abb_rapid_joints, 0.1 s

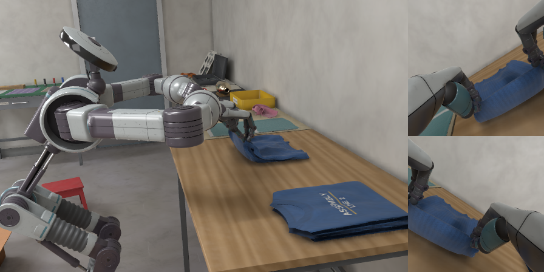R joints 132 48 -96 123 36 -75 85, 779 -100 112, 33 1 -94, 94 0 33, 0, tips 22 45 154, 30 62 155, 9 61 155. L joints 125 48 -88 124 -145 78 -99, 775 105 111, 33 -1 -94, -94 0 -33, 0, tips 22 -47 153, 30 -64 155, 7 -62 153. Torso joints 273. Base. Camera 292 -1666 608, 18 94 -28, 98 -20 -5
T_ROB_R: MoveAbsJ [131.7,47.5,-95.5,122.9,36.1,-75.5,84.8], vmax, fine, tool0;
T_ROB_R: g_MoveTo 0.0;
T_ROB_R: Set_thumb [21.7,45.1,154.1];
T_ROB_R: Set_index [29.7,62.3,154.8];
T_ROB_R: Set_middle [9.0,61.4,154.6];
T_ROB_L: MoveAbsJ [125.3,48.4,-88.3,123.6,-145.4,78.1,-98.9], vmax, fine, tool0;
T_ROB_L: g_MoveTo 0.0;
T_ROB_L: Set_thumb [21.6,-46.5,153.1];
T_ROB_L: Set_index [29.8,-64.2,154.8];
T_ROB_L: Set_middle [7.1,-62.1,152.9];
Set_torso [272.6];
Set_base [0.0,0.0,0.0];

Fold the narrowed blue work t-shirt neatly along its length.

T_ROB_R: MoveAbsJ [130.7,48.4,-97.5,126.4,31.9,-76.7,88.0], vmax, fine, tool0;
T_ROB_R: Set_thumb [25.8,85.2,136.1];
T_ROB_R: Set_index [28.2,36.2,142.3];
T_ROB_R: Set_middle [6.9,50.1,148.1];
T_ROB_L: MoveAbsJ [123.5,49.5,-89.4,127.2,-149.5,79.1,-96.1], vmax, fine, tool0;
T_ROB_L: Set_thumb [26.1,-82.3,136.6];
T_ROB_L: Set_index [28.1,-40.3,142.8];
T_ROB_L: Set_middle [6.9,-53.6,148.2];
Set_torso [270.6];
Set_base [-0.1,0.0,0.0];
